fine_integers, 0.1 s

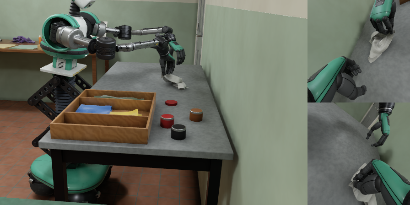R 587 -17 914, 1 0 -100, 29 96 0, 0, tips 16 39 125, 23 51 126, 4 49 125, -13 47 122, -28 49 109. L 641 206 940, 1 -2 -100, -71 71 -2, 37, tips 15 -21 124, 21 -73 125, 4 -73 125, -12 -74 122, -28 -75 110. Base. Camera 685 -1802 1325, -8 95 -32, 99 10 3
58678,-1673,91382,4588,30958,9,0,1559,3934,12467,2258,5073,12581,432,4880,12463,-1265,4684,12195,-2809,4924,10948,64099,20606,94024,11978,-29033,283,3735,1506,-2071,12438,2109,-7299,12515,409,-7313,12502,-1233,-7367,12164,-2782,-7542,10956,0,0,0

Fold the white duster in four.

57299,-2617,93708,5298,30863,-8,0,1914,7256,10818,1844,3076,11681,512,4203,12069,-1266,4679,12195,-2801,4920,10948,64107,20604,93989,11978,-29032,276,3744,1519,-2076,12439,2106,-7279,12512,412,-7300,12499,-1230,-7373,12160,-2786,-7558,10956,1,-1,0
